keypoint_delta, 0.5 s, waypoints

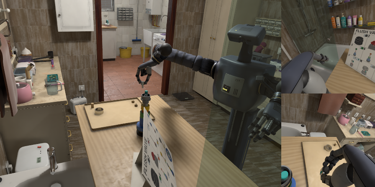R 32 447 1190, -7 98 -20, -95 -1 30, 15, tips 15 31 125, 24 63 125, 6 60 126, -11 42 56, -22 42 51. L 428 436 678, -48 88 -3, 37 23 90, 96, tips 15 13 123, 24 -105 124, 6 -106 125, -10 -40 66, -21 -39 59. Base. Camera 727, 2 40 92, 100 -4 0

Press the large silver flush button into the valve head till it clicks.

R510466409496500504523500488t500511497i499495499m500494497r500500500l501499501 L500500500t500500500i500500500r500500499l500500500 B500500500
